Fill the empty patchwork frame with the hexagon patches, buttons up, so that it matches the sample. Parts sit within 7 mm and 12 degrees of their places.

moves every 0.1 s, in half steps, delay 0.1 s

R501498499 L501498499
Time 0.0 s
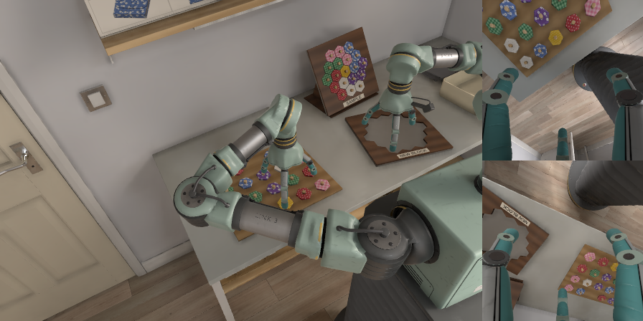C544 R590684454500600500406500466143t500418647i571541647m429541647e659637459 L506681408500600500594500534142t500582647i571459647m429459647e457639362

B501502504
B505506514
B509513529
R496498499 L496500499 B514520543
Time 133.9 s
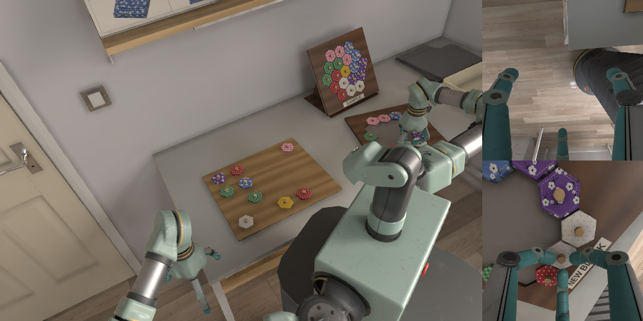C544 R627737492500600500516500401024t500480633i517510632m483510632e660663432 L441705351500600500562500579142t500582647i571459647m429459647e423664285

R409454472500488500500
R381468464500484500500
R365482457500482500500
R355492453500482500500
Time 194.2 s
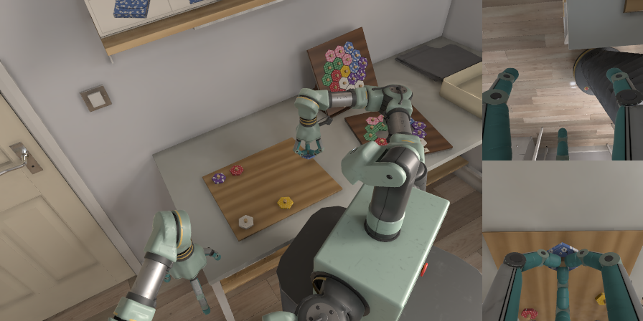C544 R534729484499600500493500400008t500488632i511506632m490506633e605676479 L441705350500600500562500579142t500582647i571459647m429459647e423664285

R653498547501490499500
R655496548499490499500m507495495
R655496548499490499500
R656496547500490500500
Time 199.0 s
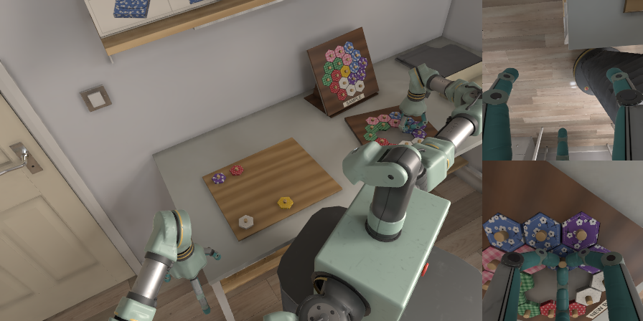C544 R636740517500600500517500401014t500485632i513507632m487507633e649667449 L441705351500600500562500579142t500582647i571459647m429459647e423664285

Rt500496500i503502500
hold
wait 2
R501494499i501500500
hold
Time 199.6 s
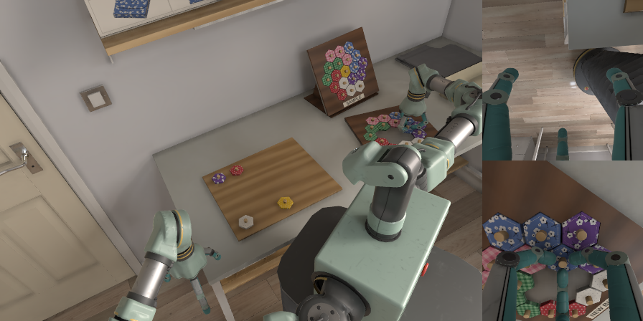C544 R636740517500600500517500401023t500480632i516510632m483510633e649667449 L441705351500600500562500579142t500582647i571459647m429459647e423664285

R500492497
R500490497
R500480497
R497468497
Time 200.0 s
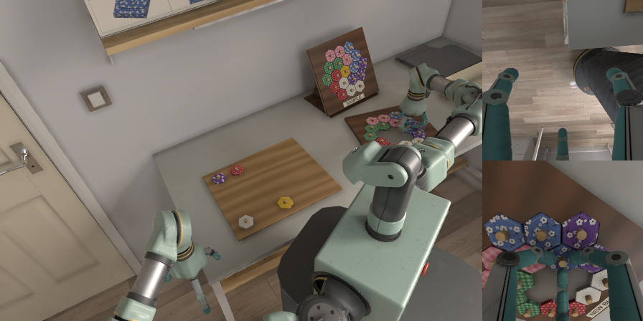C544 R636740517500600500517500401024t500480632i517510632m483510633e650667449 L441705351500600500562500579142t500582647i571459647m429459647e423664285

R482454493500498500500
R456446488500496500500
R422450479500494500500
R394460474500494500500
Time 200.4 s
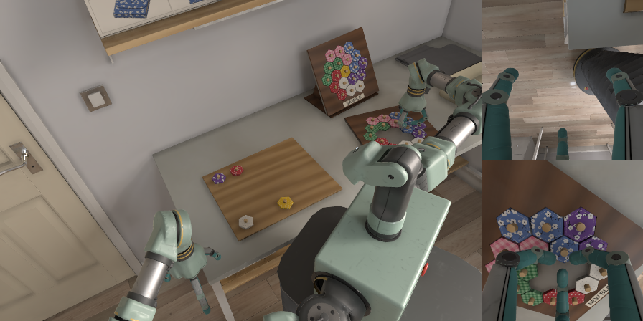C544 R633734517500600500518500402024t500480632i517510632m483510633e650665449 L441705351500600500562500579142t500582647i571459647m429459647e423664285

R368476468500492500500e486508517
R354488466500492500500e475518531
R347494464501490501500
R347496462499492501500
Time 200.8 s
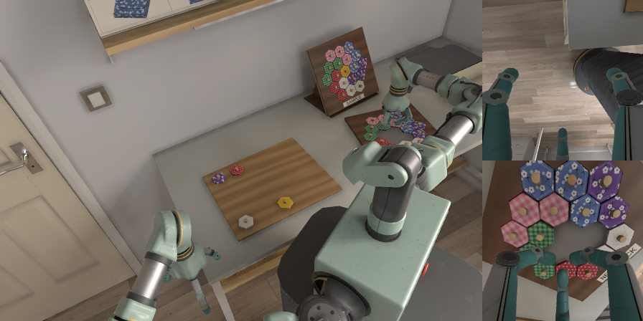C544 R613729512501600500522500402024t500480632i517510632m483510633e648665451 L441705350500600500562500579142t500582647i571459647m429459647e423664285

R347496462499490501500
R347496462499492501500
R346498463500490500500
R347498462501490501500
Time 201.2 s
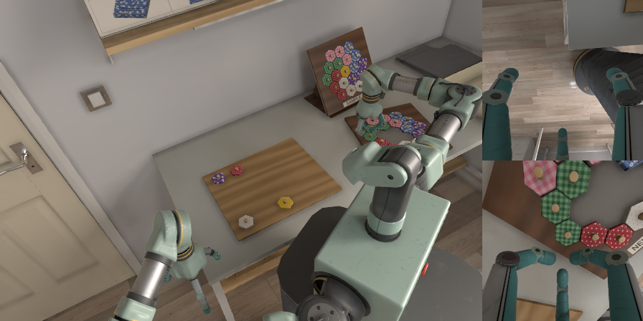C544 R587729506500600500527500404024t500480632i517510632m483510633e640668459 L441705351500600500562500579142t500582647i571459647m429459647e423664285

R346496463501490501500
R347496462500492503500
R346496463499492501500
R347496462500490500500e375522559
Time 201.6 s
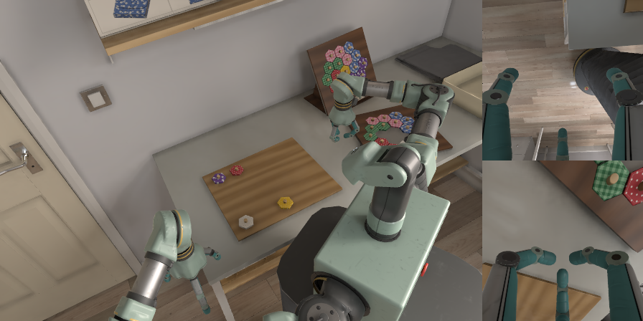C544 R561729500500600500532500405024t500480632i517510632m483510633e625673470 L441705351500600500562500579142t500582647i571459647m429459647e423664285

R346496463500490500500e365522552
R346496463500490500500e362516543
R347498462500490500500
R348498463500490500500
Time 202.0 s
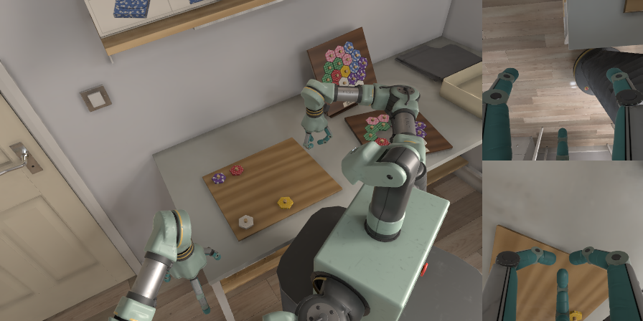C544 R535729494500600500537500407024t500480632i517510632m483510633e603677479 L441705351500600500562500579142t500582647i571459647m429459647e423664285

R348496463501490501500
R348496463501492501500
R347496462501492501500
R347498462500492500500
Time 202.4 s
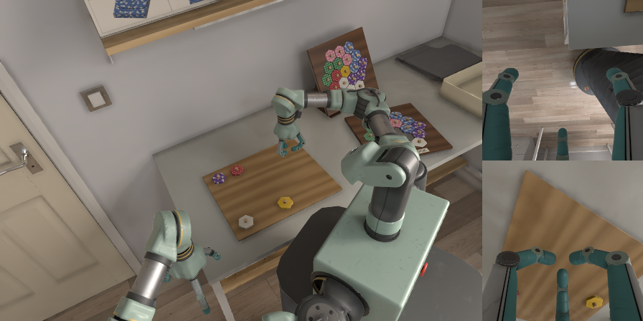C544 R509729488500600500543500410024t500480632i517510632m483510633e579679483 L441705350500600500562500579142t500582647i571459647m429459647e423664285

R346496463501490501500
R348498463501490501500
R348496463501490501500
R350496464501490501500
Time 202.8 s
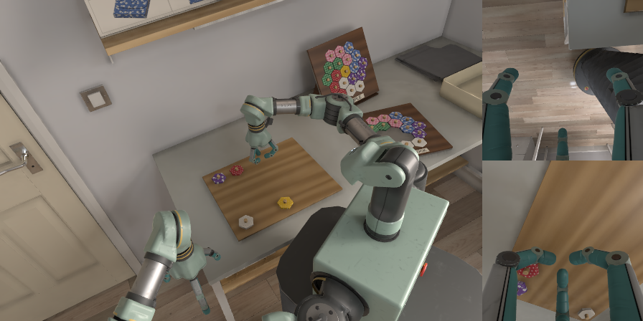C544 R483729482501600500547500412024t500480632i517510632m483510633e553678479 L440705350500600500562500579142t500582647i571459647m429459647e423664285

R353498464500490503500
R361498467500492503500
R381500470501492501500
R404500475501494501500
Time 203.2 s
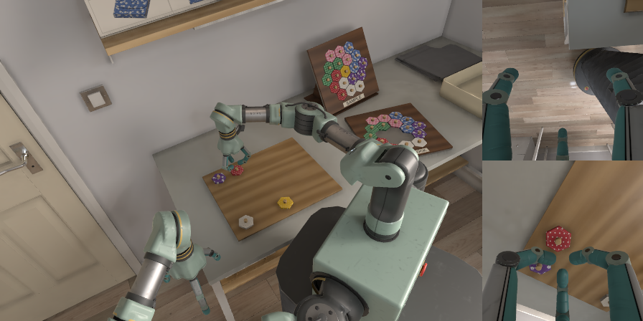C544 R457729476500600499552499415024t500480632i517510632m483510633e527676467 L440705350500600500562500579142t500582647i571459647m429459647e423664285

R435498484
R462498490
R483498497
R496498499
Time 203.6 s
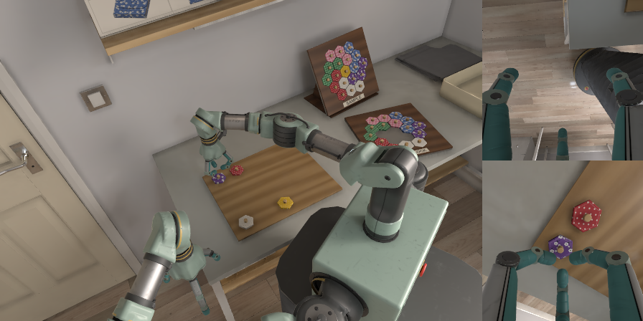C544 R443729472500600500554500416024t500480632i517510632m483510633e512673454 L440705350500600500562500579142t500582647i571459647m429459647e423664285

hold
hold
hold
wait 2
R507498499
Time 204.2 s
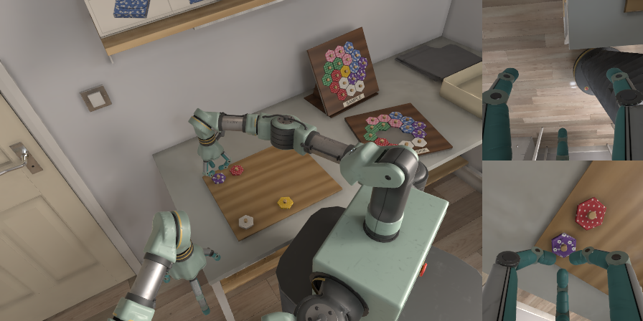C544 R442729472500600500554500416024t500480632i517510632m483510633e510673452 L440705350500600500562500579142t500582647i571459647m429459647e423664285

R511498500
hold
hold
hold
